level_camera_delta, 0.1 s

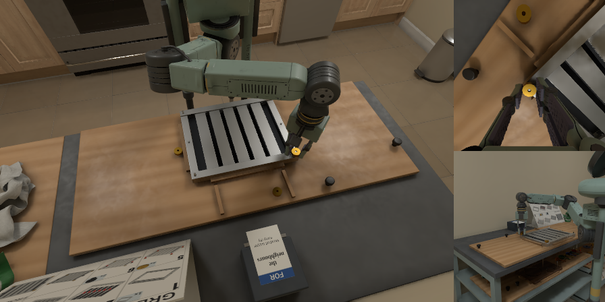R 193 609 404, 0 100 0, -84 0 55, 25. Base. Camera 1556, -1 84 55, 100 1 0

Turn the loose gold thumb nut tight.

R500499500500501500509 B500500500
